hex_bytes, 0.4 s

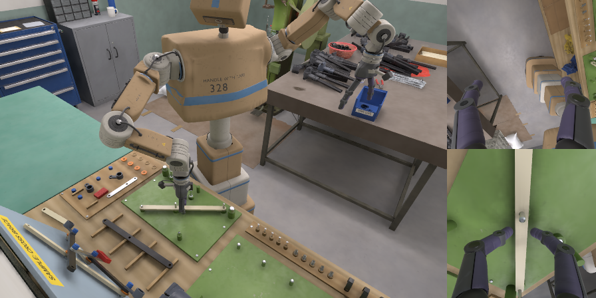R -134 873 742, 0 100 0, 1 0 100, 28, tips 0 -22 146, 0 22 147. L 490 466 900, 0 100 0, -87 0 -49, 126, tips 0 75 146, 0 -74 147. Base. Camera 900, 2 61 79, 100 -3 0

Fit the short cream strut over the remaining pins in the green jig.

80080369C800800800C64800800800800800800800800800800800800000800800800800800800800800800
